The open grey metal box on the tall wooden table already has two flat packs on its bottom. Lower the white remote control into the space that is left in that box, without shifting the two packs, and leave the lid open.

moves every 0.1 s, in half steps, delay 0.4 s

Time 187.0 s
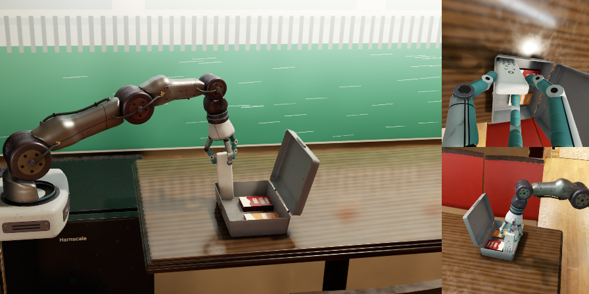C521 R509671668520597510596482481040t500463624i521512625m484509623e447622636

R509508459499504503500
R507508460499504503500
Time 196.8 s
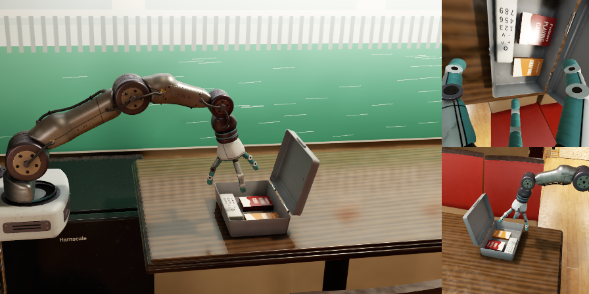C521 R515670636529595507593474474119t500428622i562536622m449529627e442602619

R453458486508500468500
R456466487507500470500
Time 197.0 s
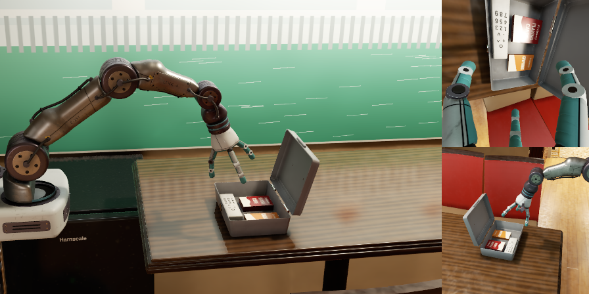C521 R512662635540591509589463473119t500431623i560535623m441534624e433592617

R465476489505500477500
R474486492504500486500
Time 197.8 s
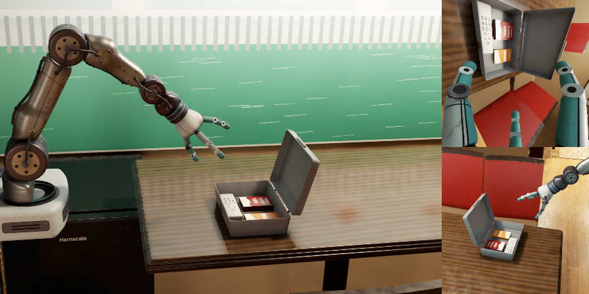C521 R499648632569571516572438469119t500432623i560535623m440534624e412579612

hold
R501500496
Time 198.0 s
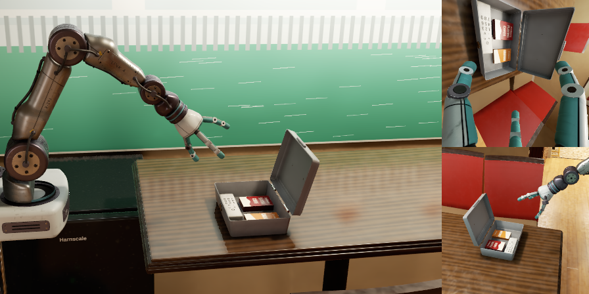C521 R499648632569571516571437469119t500432623i560535623m440534624e412579612

hold
hold
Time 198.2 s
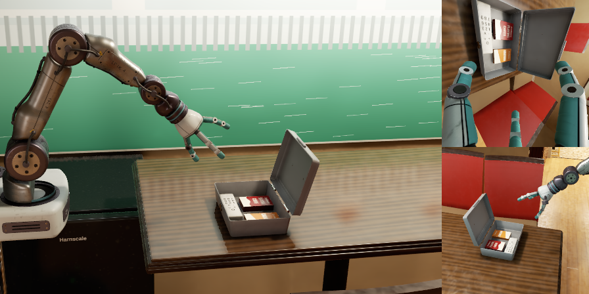C521 R499648632569571516572438469119t500432623i560535623m440534624e412579612

hold
hold
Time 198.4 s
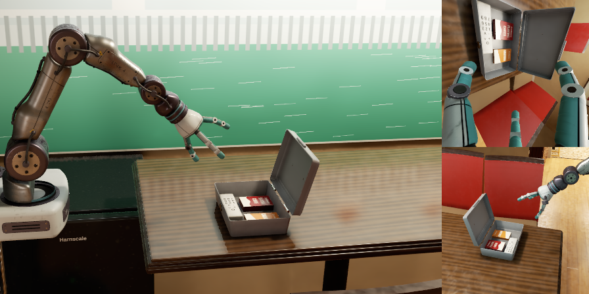C521 R499648632569571516572438469119t500432623i560535623m440534624e412579612

hold
hold
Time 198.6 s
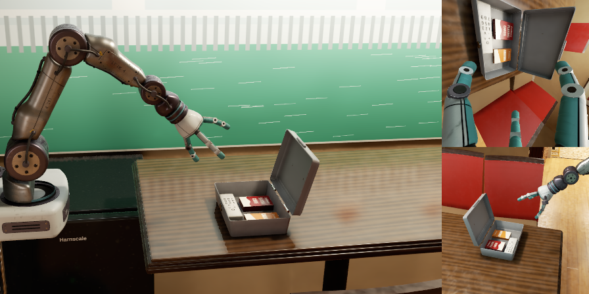C521 R499648632569571516572438469119t500432623i560535623m440534624e412579612

hold
hold
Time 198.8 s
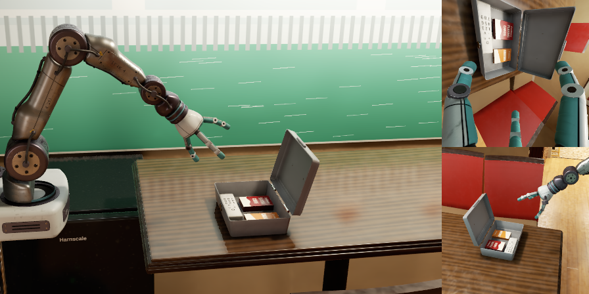C521 R499648632569571516572438469119t500432623i560535623m440534624e412579612

done
